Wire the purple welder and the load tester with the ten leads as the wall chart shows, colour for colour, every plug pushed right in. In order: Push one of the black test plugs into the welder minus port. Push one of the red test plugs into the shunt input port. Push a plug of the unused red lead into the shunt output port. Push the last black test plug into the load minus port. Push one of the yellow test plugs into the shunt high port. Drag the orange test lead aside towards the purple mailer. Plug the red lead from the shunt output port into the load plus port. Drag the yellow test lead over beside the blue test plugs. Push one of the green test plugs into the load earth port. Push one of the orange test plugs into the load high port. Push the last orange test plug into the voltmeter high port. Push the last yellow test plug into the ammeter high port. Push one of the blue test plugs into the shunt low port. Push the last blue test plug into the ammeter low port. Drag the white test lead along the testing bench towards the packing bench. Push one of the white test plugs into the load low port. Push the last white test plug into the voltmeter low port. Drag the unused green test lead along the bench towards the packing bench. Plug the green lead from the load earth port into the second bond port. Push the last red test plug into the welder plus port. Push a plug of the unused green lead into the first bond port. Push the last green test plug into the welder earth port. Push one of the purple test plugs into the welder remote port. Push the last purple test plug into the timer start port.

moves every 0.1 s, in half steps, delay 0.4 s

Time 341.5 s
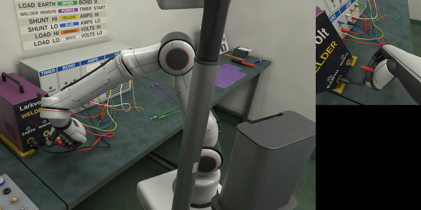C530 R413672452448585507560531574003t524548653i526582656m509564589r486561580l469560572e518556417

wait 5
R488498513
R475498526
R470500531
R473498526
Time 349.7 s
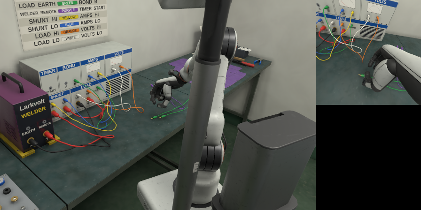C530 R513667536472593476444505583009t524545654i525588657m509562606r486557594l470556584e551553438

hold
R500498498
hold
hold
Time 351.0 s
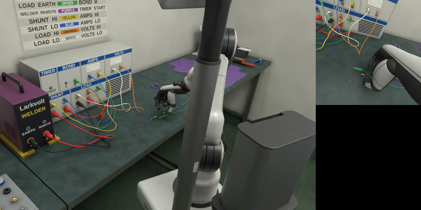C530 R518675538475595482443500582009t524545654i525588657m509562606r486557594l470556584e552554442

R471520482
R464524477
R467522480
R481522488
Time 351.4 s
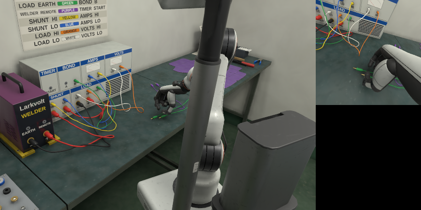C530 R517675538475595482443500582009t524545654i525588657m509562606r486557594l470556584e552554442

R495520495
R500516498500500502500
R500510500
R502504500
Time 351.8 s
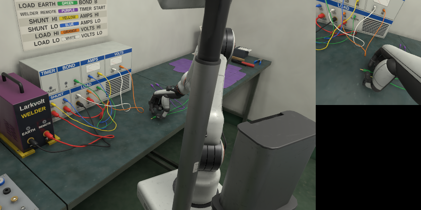C530 R510681533475595482443500582009t524545654i525588657m509562606r486557594l470556584e550554443

hold
hold
Rt500505501i500498501
Rt500507501i501496501
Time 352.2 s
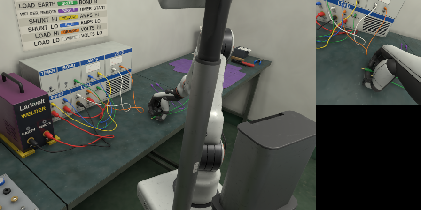C530 R510684533474595482443500582009t525545654i525588656m509562606r486557594l470556584e550555445

Ri501495500
Ri500495500
Ri500495500
Rt499501500i500495500
Rt499502500i500495500
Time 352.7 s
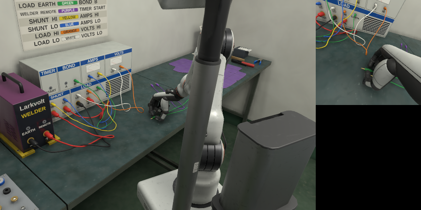C530 R510683534474595482443500582002t525550654i526585657m509562606r486557594l470556584e550555445

Rt500503498i501496498m500500499r500500499
Rt501512494i502488493m500500496r500500496l501500497
Rt502521488i504481487m500499495
Rt503522488i505479487m500500495r500500496l501501496
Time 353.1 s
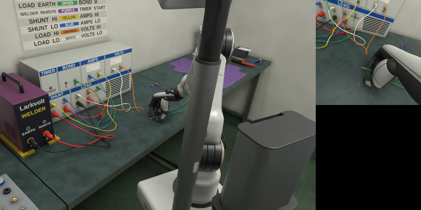C530 R510684533474595482443500582000t525551654i526580657m509562606r486557594l470556584e550555445

Rt503524488i505479488m500500495r500500496l501501496
Ri504479488m500500495r500500496
Rm500500496r500501496l500501497
Rm500500496r500501496l500501497
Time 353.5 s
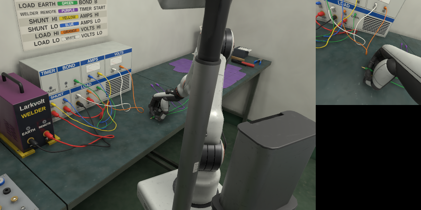C530 R510684533474595482443500582000t525553653i527578655m509561601r486557591l470556582e550555445

R500498498m500500496r500501496l500501497
R495478497498500500500m500500496r500501496l500501497
R485454497496500501500m500501496r499501496l500501497
R468442495488502501500t502520488i504481488r499501497
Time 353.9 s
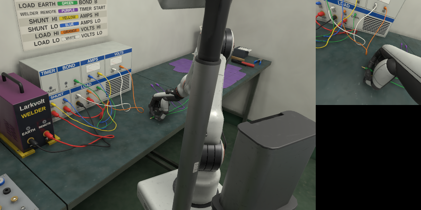C530 R510684533474595482443500582000t525554654i526578655m509562596r486558586l470557577e550555445

R450444488479504498500t502518490i503483490m500502498r499502498l500501498
R437450485474508495500t502520488i504481488
R435456483474510491500t503523487i504478486r500502499
R435460483475514489500
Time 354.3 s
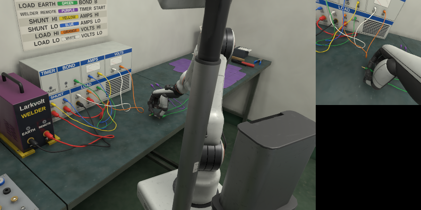C530 R508678533474594480443502582000t525554654i526578656m509562590r486559581l469559573e550554442

R435460485477516487500
R436460487480520484500
R438462489484522481500
R436458489489524478500
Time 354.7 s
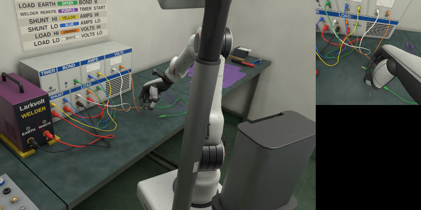C530 R495667529477590464449520584000t525554654i526578656m509564589r486560579l469560572e547553438

R438456489497524476500
R435454485503524477500
R433454484505524476500
R432460480509526476500
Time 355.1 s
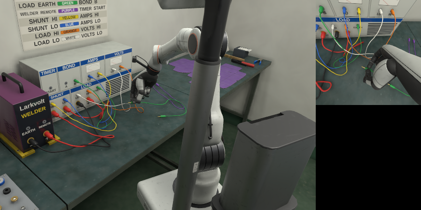C530 R482659526483588455467538586000t525554654i526578656m509564589r486561579l469560572e543553438

R431464474513530477500
R432468468518534478500
R433474465521536481500
R433478465523536485500
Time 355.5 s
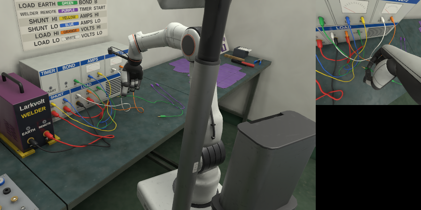C530 R468650523491591460491540591000t525554654i526578656m509564589r486561579l469560572e538553436

R435478465528538490500
R437478464534538495500
R437476464536538498500
R435478465538536504500
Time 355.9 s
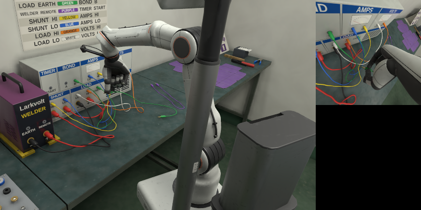C530 R453643517496597475521525595000t525554654i526578656m509564589r486561579l469560572e531554434

R436482467539530510500
R443492471535524513500
R450504478527518513500
R466520493516512507500
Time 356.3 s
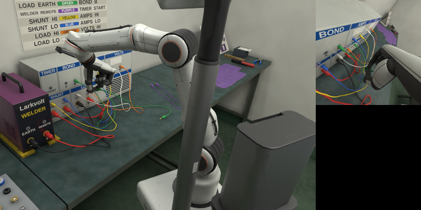C530 R438638512496600504549499587000t525554654i526578656m509564589r486561579l469560572e521556432

R478526505507504503500
R491518506
R500504502
Rt503521488i504480487
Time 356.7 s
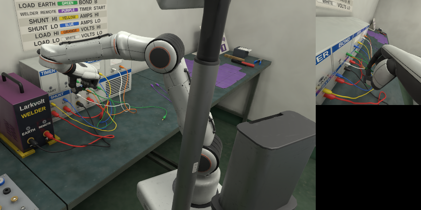C530 R426636508490595529564483575000t525554654i526578656m509564589r486561579l469560572e511560429

R504500499t503517491i503484491m500501498r499501498l500501499
Rt502513493i502487493m500501497l500501498
Rt502509495i501491495m500501498r500502498
Rr500501500l501499500
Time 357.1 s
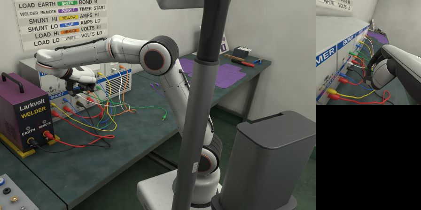C530 R423639509490595531564482574000t525554654i526578656m509564589r486561579l469560572e508562430

Rm500499502l501499501
hold
hold
hold
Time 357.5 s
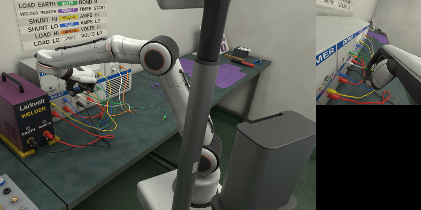C530 R423640509490595531564483575000t526553654i526578656m509565587r486562577l468561570e508562430

hold
R504496499
hold
R504498499
hold
R504498499
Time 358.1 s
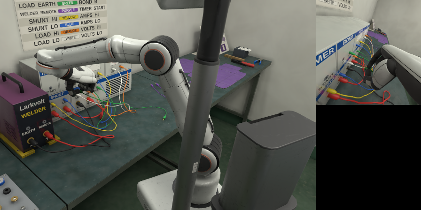C530 R423640509490595531564483575000t526553654i526578656m509564588r486562578l468560571e508562430

hold
R500498502
R490498510
R478498519
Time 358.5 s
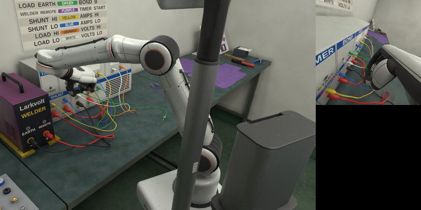C530 R424640509490595531564483575000t526553654i526578656m509564588r486562578l468560571e508562430

R465498528
R458496534
R462496533t501512494i502488494r500499501l501500501
R471496527t502515493i503486492
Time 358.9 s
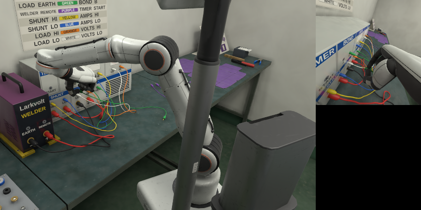C530 R423639510490595531564483575000t526553654i526578656m509564588r486562578l468560571e507563430

R481498518t502517491i503484490
R488498511
R495496503t501514493i500486492r500501499
R500496500t501510495i493491495m500501499l500500499
